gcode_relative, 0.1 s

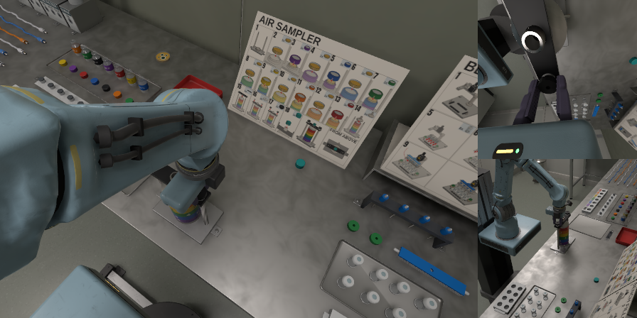R 434 37 209, 1 0 -100, 100 5 1, 27. Base. Camera 285 -125 664, 45 26 -86, 55 -83 4

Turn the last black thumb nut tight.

G91 G1 X-0.5 Y-2.8 Z0.0 A-0.1 B0.0 C-11.8 S23.4
